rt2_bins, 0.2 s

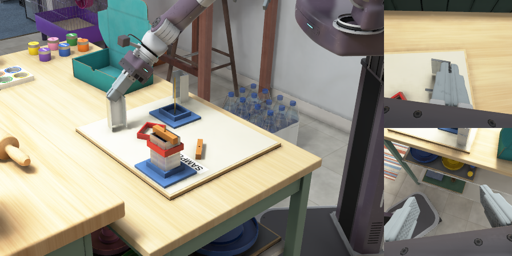R 273 -214 1075, 39 56 -73, 88 -45 13, 94. L 706 184 931, 65 27 -71, 39 -92 0, 3. Base. Camera 605 1478 1532, -8 -87 -48, -100 8 1

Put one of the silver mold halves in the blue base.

0 128 128 128 128 128 128 0 111 115 143 128 128 136 255 128 128 128
